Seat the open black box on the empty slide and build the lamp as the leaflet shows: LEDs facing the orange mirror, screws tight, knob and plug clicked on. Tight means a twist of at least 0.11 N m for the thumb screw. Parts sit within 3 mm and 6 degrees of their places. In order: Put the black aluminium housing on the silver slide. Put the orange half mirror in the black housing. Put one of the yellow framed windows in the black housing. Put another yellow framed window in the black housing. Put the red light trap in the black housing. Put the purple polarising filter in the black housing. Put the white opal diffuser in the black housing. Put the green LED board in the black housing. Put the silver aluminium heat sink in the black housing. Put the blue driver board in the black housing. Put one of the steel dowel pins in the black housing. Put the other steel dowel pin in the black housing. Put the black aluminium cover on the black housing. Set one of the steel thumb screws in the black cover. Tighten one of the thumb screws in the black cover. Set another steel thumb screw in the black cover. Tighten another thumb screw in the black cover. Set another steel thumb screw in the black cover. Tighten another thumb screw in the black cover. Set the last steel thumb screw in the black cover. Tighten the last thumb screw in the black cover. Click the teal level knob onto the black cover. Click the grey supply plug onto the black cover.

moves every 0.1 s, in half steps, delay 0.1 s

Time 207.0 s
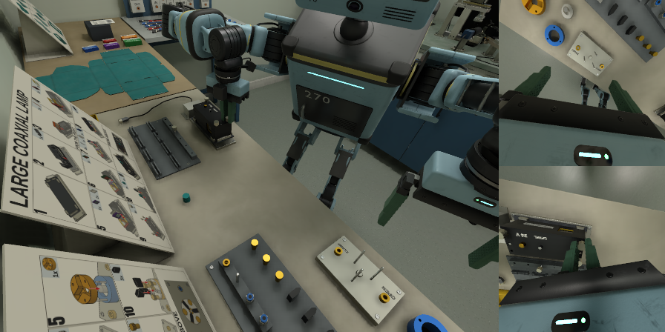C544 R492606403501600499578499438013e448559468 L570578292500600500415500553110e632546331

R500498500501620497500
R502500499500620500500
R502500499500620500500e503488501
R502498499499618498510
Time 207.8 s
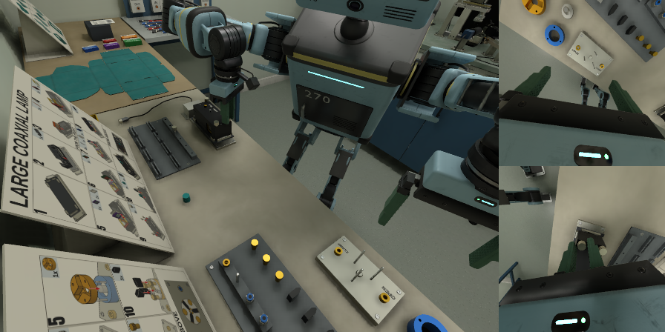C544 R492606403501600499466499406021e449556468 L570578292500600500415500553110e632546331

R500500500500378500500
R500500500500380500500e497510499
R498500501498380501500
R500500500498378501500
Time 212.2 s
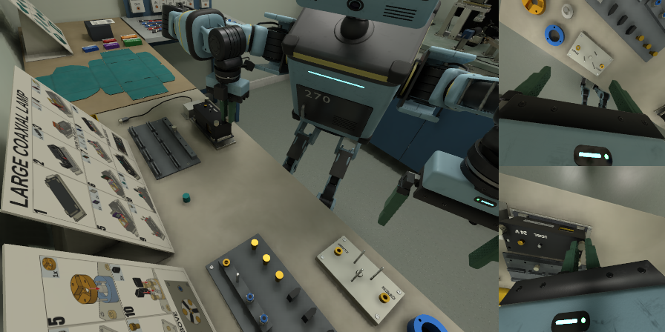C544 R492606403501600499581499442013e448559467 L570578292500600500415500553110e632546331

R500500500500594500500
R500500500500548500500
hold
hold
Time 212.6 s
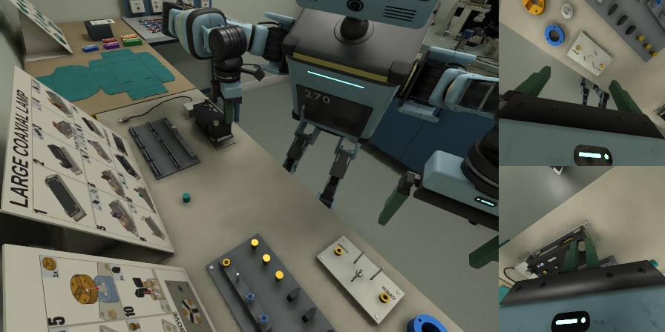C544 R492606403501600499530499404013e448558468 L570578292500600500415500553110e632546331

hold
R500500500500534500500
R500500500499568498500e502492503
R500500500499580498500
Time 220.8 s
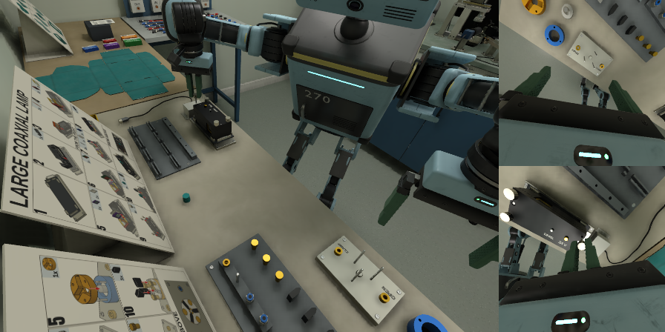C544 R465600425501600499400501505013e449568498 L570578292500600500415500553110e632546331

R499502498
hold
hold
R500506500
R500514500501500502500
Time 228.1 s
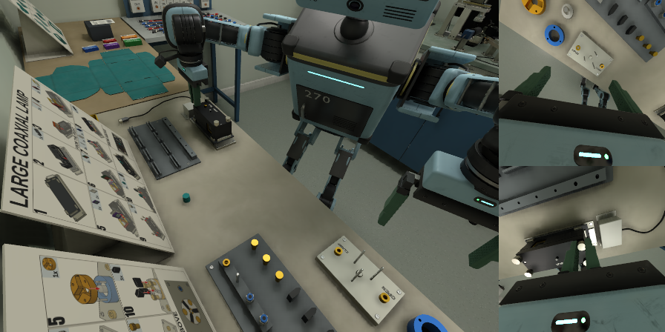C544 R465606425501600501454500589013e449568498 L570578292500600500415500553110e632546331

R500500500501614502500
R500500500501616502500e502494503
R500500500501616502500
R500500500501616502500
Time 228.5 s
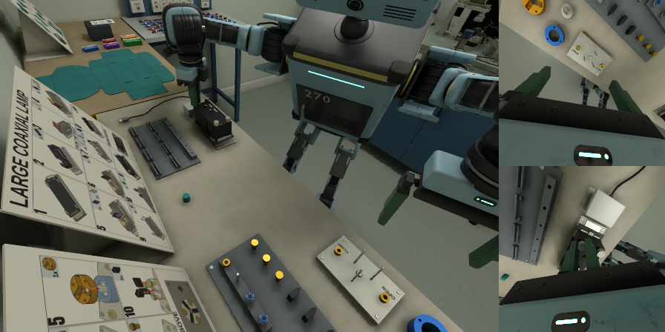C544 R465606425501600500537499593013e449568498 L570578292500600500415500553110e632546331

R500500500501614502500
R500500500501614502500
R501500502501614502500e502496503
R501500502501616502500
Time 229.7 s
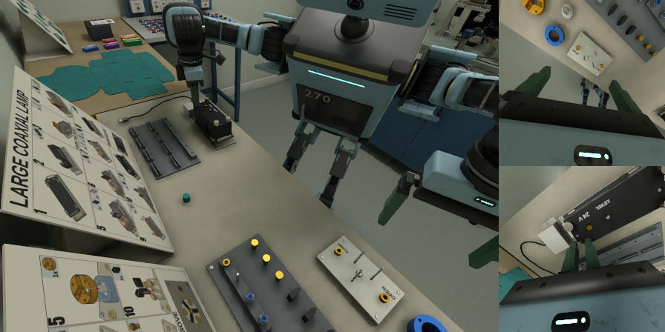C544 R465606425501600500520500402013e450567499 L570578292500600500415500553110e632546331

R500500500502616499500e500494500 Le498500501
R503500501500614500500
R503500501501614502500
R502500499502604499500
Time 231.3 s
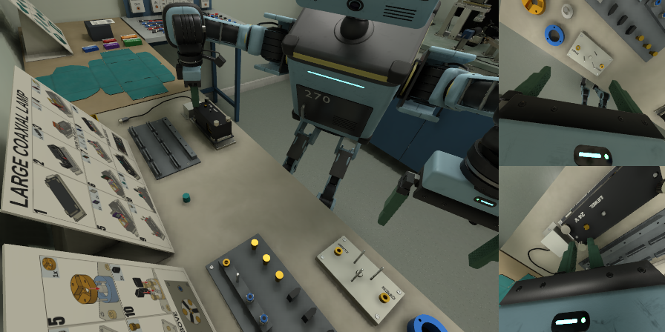C544 R465606425501600501525500403021e450567499 L570578292500600500415500553110e632546331

R500500500499386498500e502498503
R500500500500386500500
R500500500500384500500
R500500500499384498500
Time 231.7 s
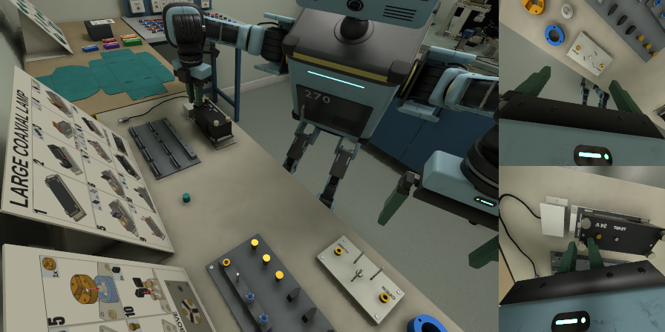C544 R465606425501600501590500456021e450567499 L570578292500600500415500553110e632546331

R500500500499386498500
R500500500500386500500e502498499
R500500500500386500500
R500500500499386498500
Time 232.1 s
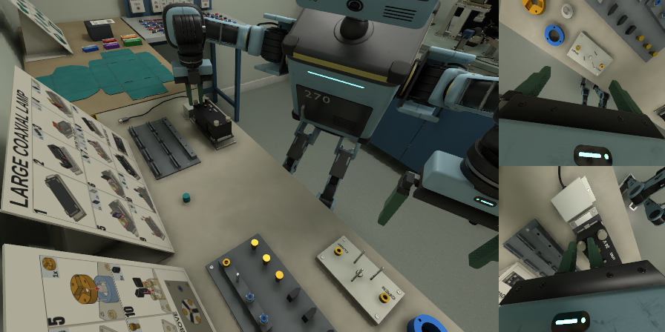C544 R465606425501600500592499538021e449568499 L570578292500600500415500553110e632546331

R500500500501386497500
R500500500500384500500
R500500500500384500500e502496503
R500500500499386498500
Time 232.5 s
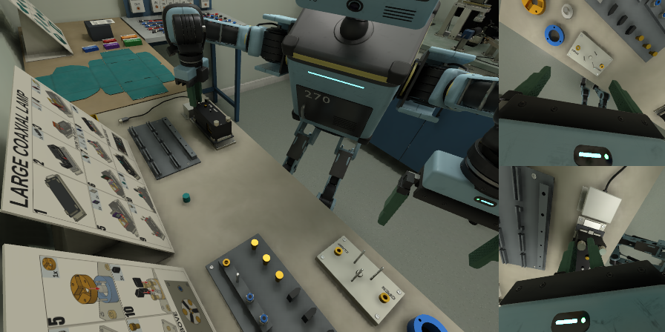C544 R465606425501600500531499595021e449569498 L570578292500600500415500553110e632546331

R500500500499386498500
R500502500500384500500
R500500500500384500500
R500500500502386499500
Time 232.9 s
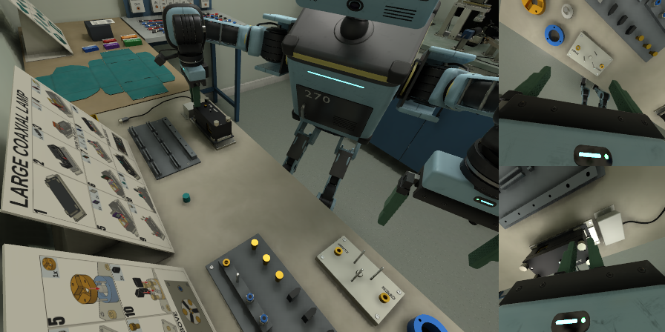C544 R465606425501600500459500591021e449569499 L570578292500600500415500553110e632546331

R500500500500386500500e502498499
R500500500499386498500 Le499506498
R500500500499388498479
R500500500500452500500
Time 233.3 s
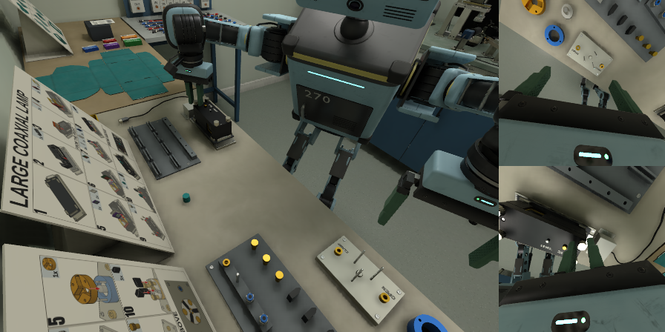C544 R465606425501600500402501519021e449569498 L570578292500600500415500553110e632546331

R500500500501544502500e502494499
R500500500501600502500
R500500500501614502500
R500500500500616500500
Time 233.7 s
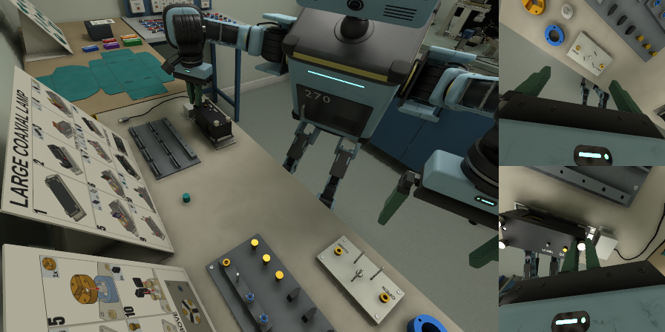C544 R465606425501600500413501550013e449569498 L570578292500600500415500553110e632546331

R500500500500616500500e501494502 Le500502500
R498500501501614502500
R498500501501614502500
R498500501501616502500
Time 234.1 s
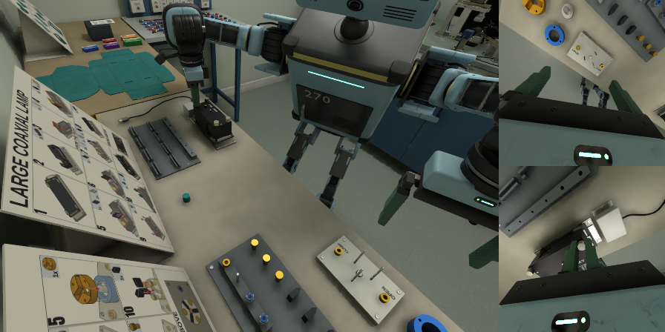C544 R465606425501600500480500598013e449568499 L570578292500600500415500553110e632546331

R498500501501616502500
R500498500501614502500
R500498500501614502500e503494501
R500498500501616502500
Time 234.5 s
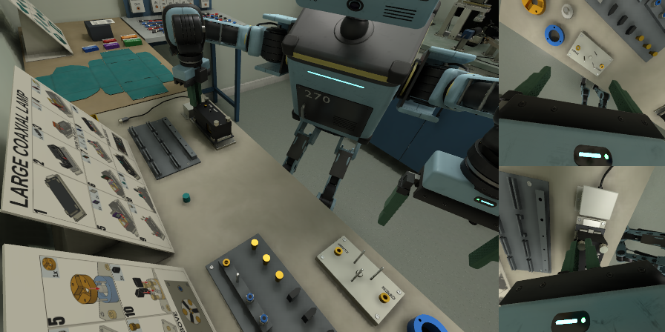C544 R465606425501600500561499579013e449569499 L570578292500600500415500553110e632546331

R501498502501616502500
R501498502501614502500
R501498502501614502500
R501500502501616502500e502494499
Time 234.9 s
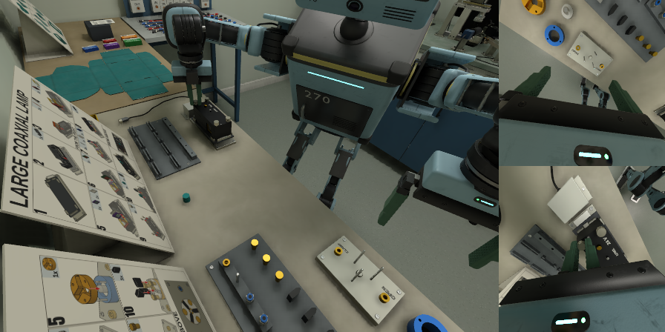C544 R465606424501600500600499506013e449568499 L570578292500600500415500553110e632546331

R501500502502616499500
R501500502502614499500
R501500502500614500500
R503498501501616502500
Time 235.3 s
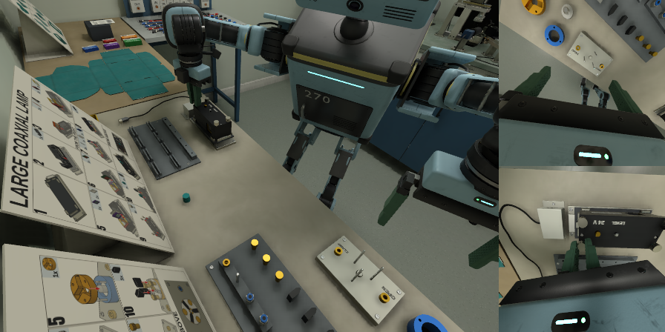C544 R465606425501600500577499436013e450568499 L570578292500600500415500553110e632546331

R503500501501616502500e502494499
R502500499502614499500
R502500499502614499500
R503500501501614502500
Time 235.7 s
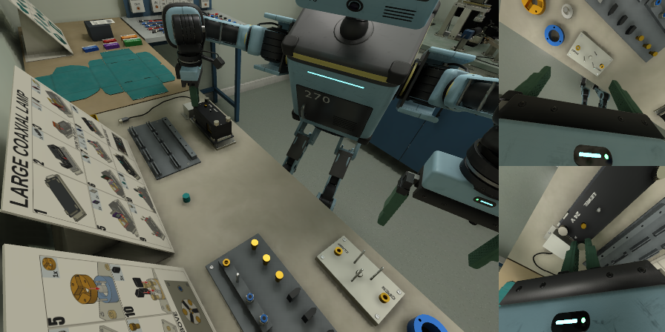C544 R465606425501600500491500400013e450567499 L570578292500600500415500553110e632546331

R503498501501614502500
R502498499500616500500e502494499
R502498499502572499510
R502498499500482500508
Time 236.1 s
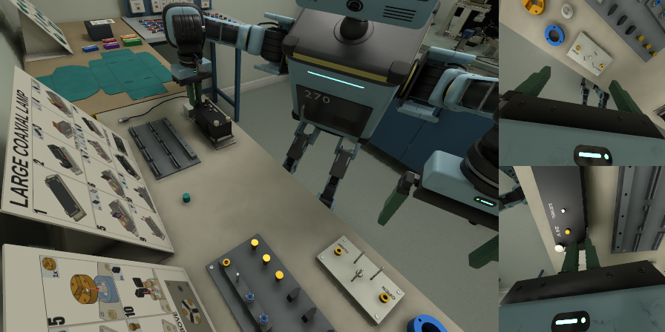C544 R465606425501600500421501439014e450567499 L570578292500600500415500553110e632546331

R500500500500414500500
R500502500500388500500
R500500500499384498500
R500500500499384498500e503496501
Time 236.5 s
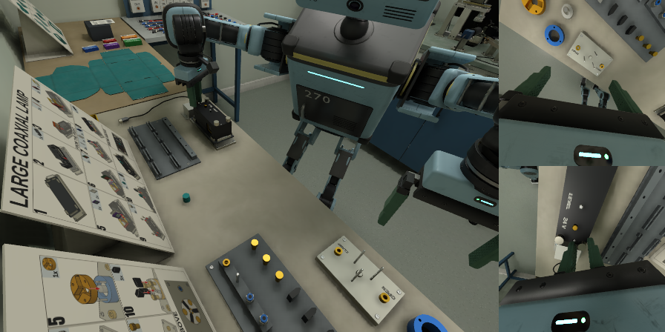C544 R465606425501600500470501405021e450567499 L570578292500600500415500553110e632546331

R500500500500386500500
R500498500500386500500
R500500500500386500500
R500500500499384498500
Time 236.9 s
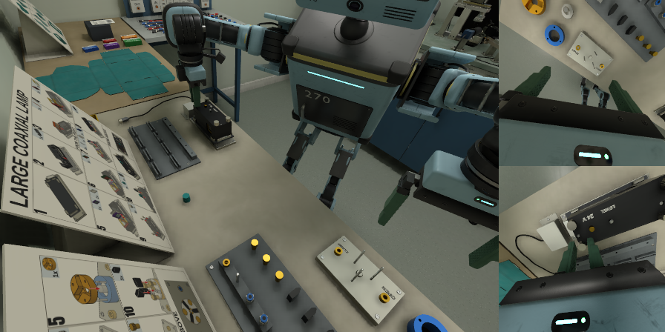C544 R465606425501600501552500415021e450567499 L570578292500600500415500553110e632546331

R500500500499384498500
R498500501500386500500e502496503
R498500501500386500500
R500500500500384500500
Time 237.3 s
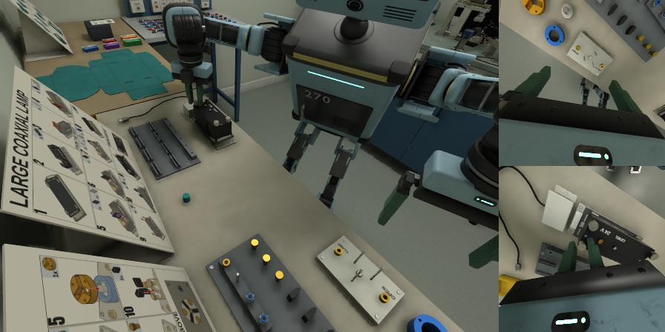C544 R465606425501600500599499483021e450568499 L570578292500600500415500553110e632546331

R500502500499384498500
R500500500499386498500
R500500500500386500500
R500500500500386500500e502496499
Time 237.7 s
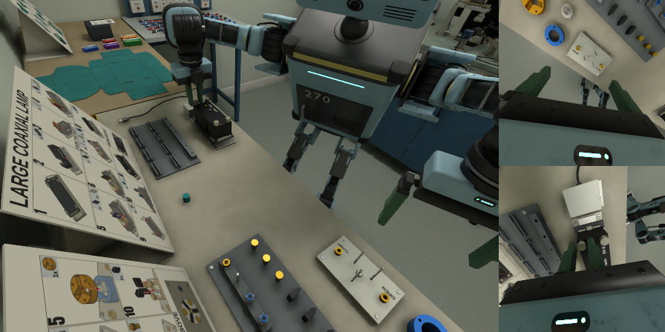C544 R465606425501600500577499564021e449568499 L570578292500600500415500553110e632546331

R500500500502384499500
R500500500500384500500
R500502500499386498500
R500500500499386498500
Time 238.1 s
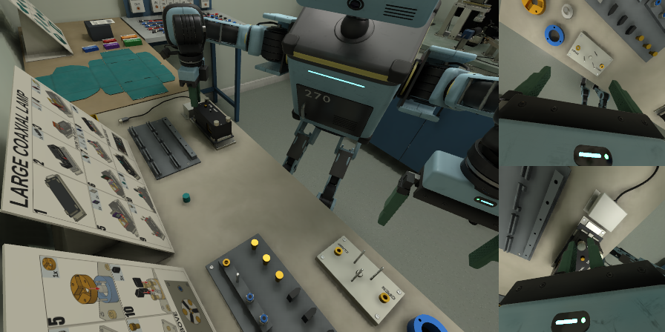C544 R465606425501600500502500600021e449568498 L570578292500600500415500553110e632546331

R500498500502386499500e502498499
R500500500500384500500
R500500500499384498500
R500500500500386500500
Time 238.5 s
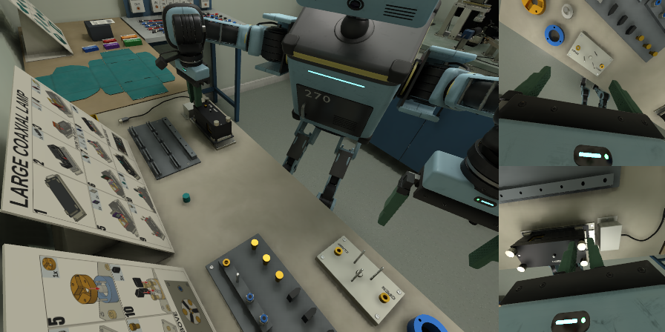C544 R465606425501600500426501567021e449569498 L570578292500600500415500553110e632546331

R500500500500386500500
R500500500500396500500e500496500 Le501500502
R500500500500436500500
R500498500500478500500
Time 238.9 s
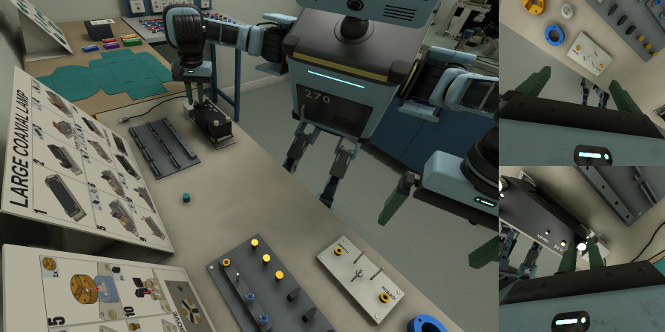C544 R465606425501600500400501496021e449569498 L570579292500600500415500553110e632546331

hold
hold
R500500500500548500479
R500500500500596500500
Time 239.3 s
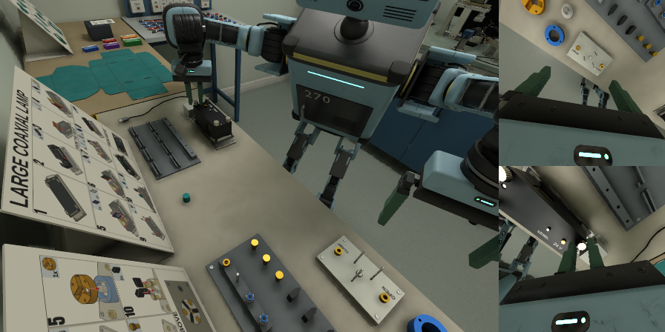C544 R465606425501600500400501496020e449569498 L570578292500600500415500553110e632546331

R500500500500614500500
R500500500501614502500
R500500500501614502500e502496499
R500500500501614502500
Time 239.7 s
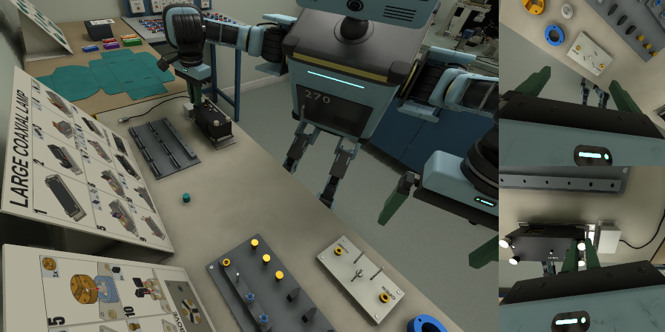C544 R465606425501600500423500564013e449569498 L570578292500600500415500553110e632546331

R500500500501616502500
R500500500501616502500
R498500501501614502500e502496503
R498500501501614502500
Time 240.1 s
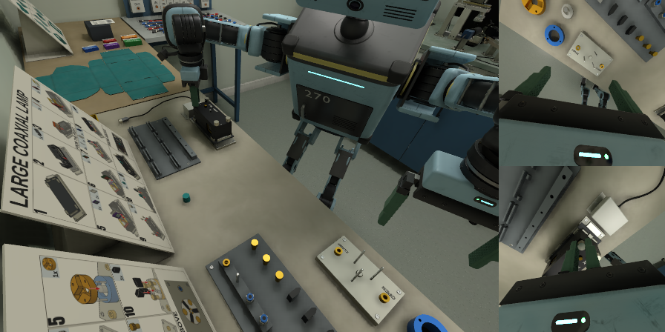C544 R465606425501600500508499600013e449569498 L570578292500600500415500553110e632546331

R498500501501616502500
R500500500501616502500
R501500502501614502500e502496503
R501500502501614502500
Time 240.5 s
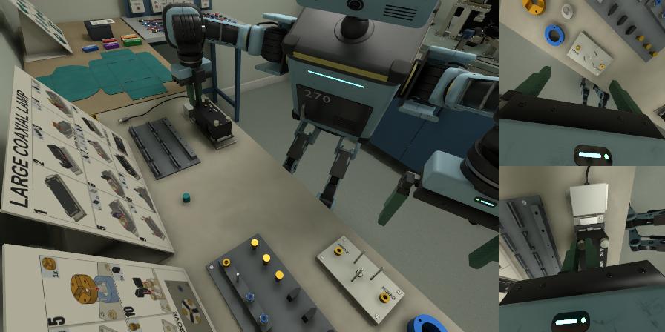C544 R465606424501600501581499559013e449568498 L570578292500600500415500553110e632546331

R501500502501614502500
R501500502501614502500
R501500502501616502500
R501500502501616502500e503494501
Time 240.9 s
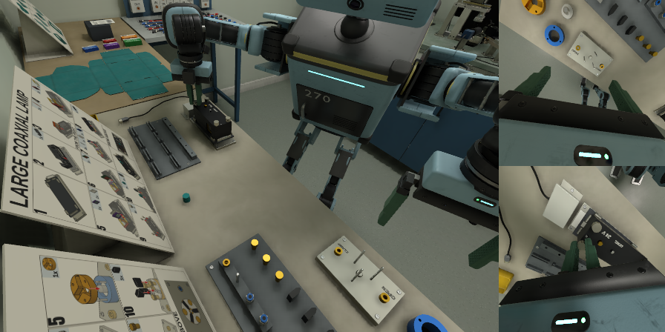C544 R465606425501600500598499478013e449568499 L570578292500600500415500553110e632546331

R501500502501614502500
R501500502500614500500
R501500502500614500500
R501500502503616501500
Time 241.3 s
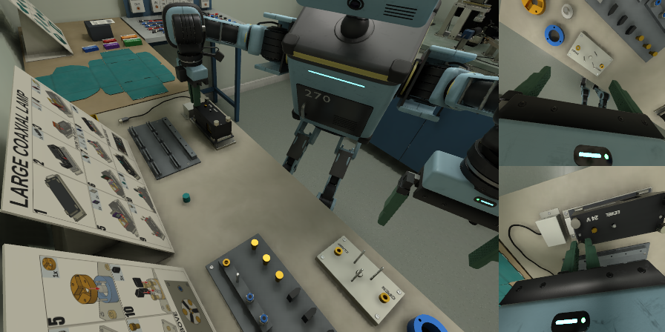C544 R465606425501600500548500412013e450568499 L570578292500600500415500553110e632546331

R503500501503616501500e502494499
R503500501501614502500
R503500501501614502500
R502500499500614500500
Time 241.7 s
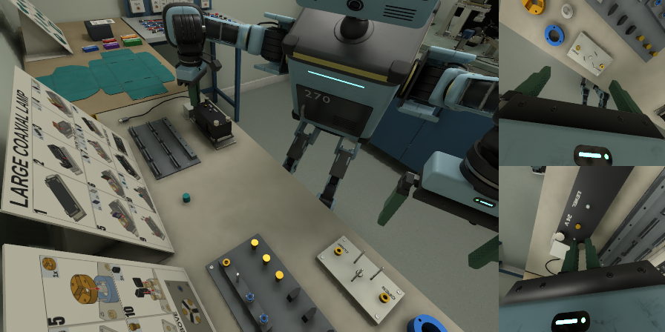C544 R465606425500600500465500406013e450567499 L570578292500600500415500553110e632546331

R502500499500612500510
R502500499500548500508
R500500500500456500500e503494501
R500500500499400498500
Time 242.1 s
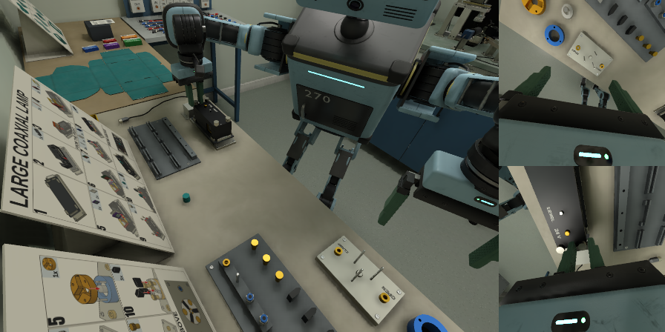C544 R465606425501600501424501435021e450567499 L570578292500600500415500553110e632546331

R500498500499386498500
R500500500500384500500
R500500500500384500500
R500500500500386500500
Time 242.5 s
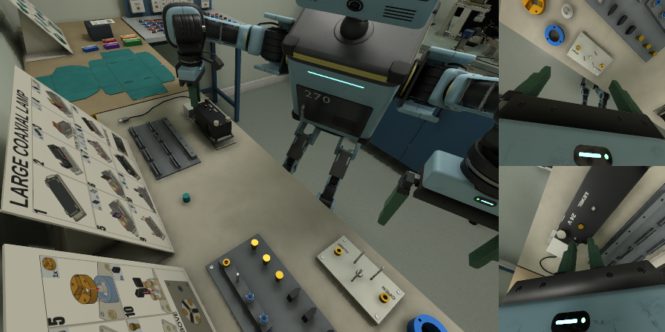C544 R465606425501600500498500400021e450567499 L570578292500600500415500553110e632546331

R500500500500386500500e501498502
R500500500500384500500
R500500500499384498500
R500502500501386497500
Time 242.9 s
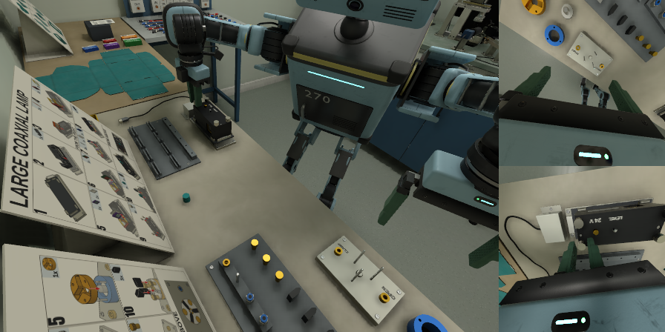C544 R465606425500600500574500433021e450567499 L570578292500600500415500553110e632546331

R500500500502386499500e500498500
R500500500500384500500
R500500500499384498500
R500500500499386498500
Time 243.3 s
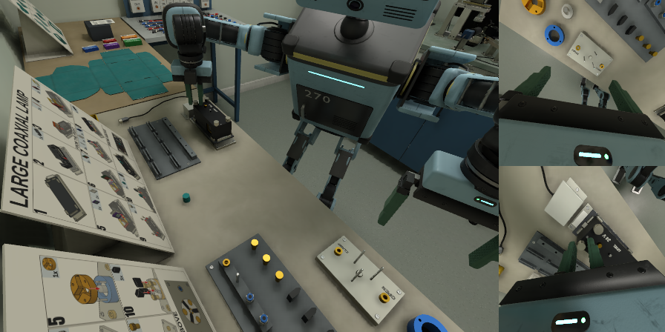C544 R465606425501600501599499512021e449568498 L570578292500600500415500553110e632546331

R500500500499386498500
R500500500500386500500e501498502
R498500501500386500500
R500500500499384498500
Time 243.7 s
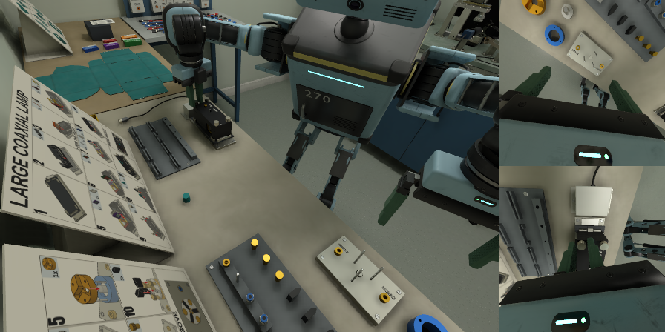C544 R465606425501600500556499583021e449568498 L570578292500600500415500553110e632546331

R500500500501384497500
R500500500500386500500
R500500500500386500500e501496502 Le501500502
R500500500499384498500
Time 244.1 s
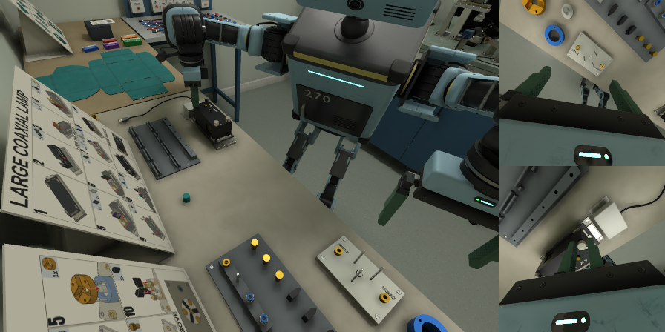C544 R465606425501600501474500597021e449569498 L570578292500600500415500553110e632546331

R500498500499384498500
R500500500500386500500
R500500500500386500500
R500500500500384500500
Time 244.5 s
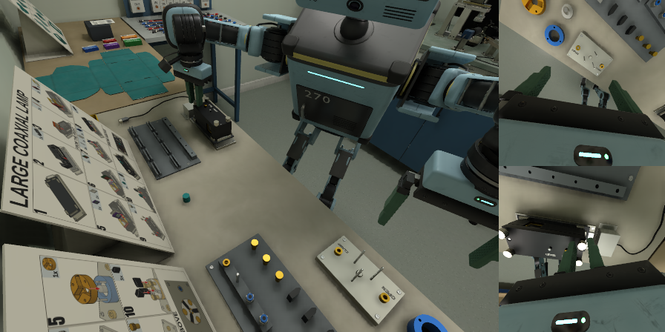C544 R465606425501600500415501553021e449569498 L570578292500600500415500553110e632546331

R500500500500428500479e503496501
R500500500500518500500 Le499506498
R500500500500586500500
R500502500500612500500e502498499
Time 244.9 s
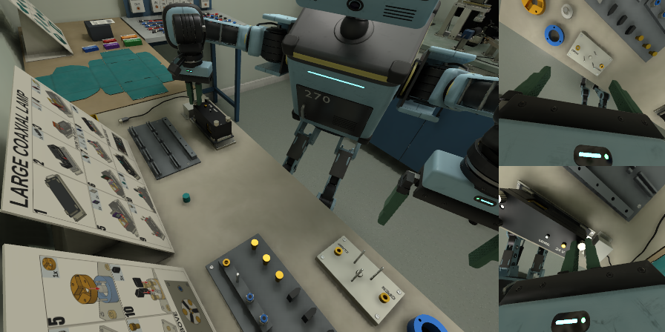C544 R465606425501600500403501523013e449569498 L570578292500600500415500553110e632546331

R500502500500616500500
R500502500501616502500
R500502500503614501500
R500500500500614500500e503496501
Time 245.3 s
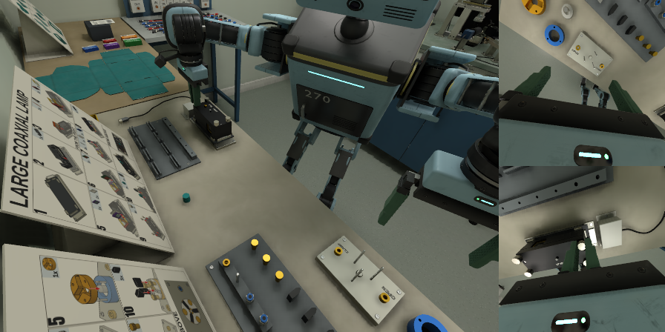C544 R465606425501600500454500589013e449569498 L570578292500600500415500553110e632546331

R500500500500614500500
R500500500501614502500
R500500500501616502500
R500500500501616502500
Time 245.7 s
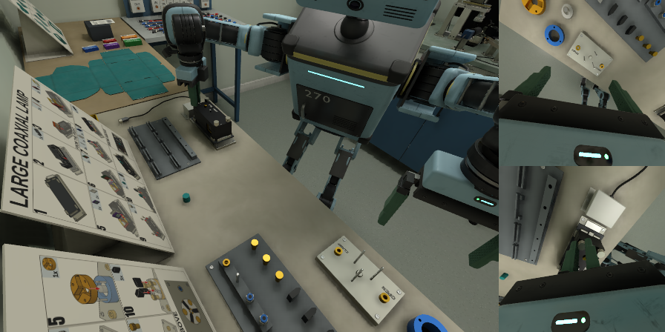C544 R465606425501600500536499593013e449568498 L570578292500600500415500553110e632546331

R500500500501614502500e501494502 Le500502500
R500500500501614502500
R500500500501614502500
R500500500501614502500
